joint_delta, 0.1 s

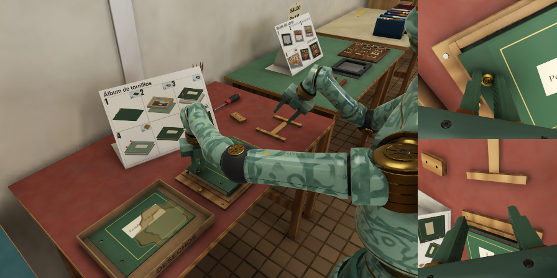R joints 41 21 -26 121 78 -139 -10, 524 -174 953, 51 8 -85, -84 -16 -52, 54. L joints 84 19 -78 51 108 -105 -156, 632 198 874, 0 0 -100, -63 -78 0, 16. Torso joints 300. Base. Camera 61 764 1554, 55 -61 -57, -75 -66 -3

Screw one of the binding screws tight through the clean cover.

R500500500501500500501500 L503501500500504495501484 B500500500
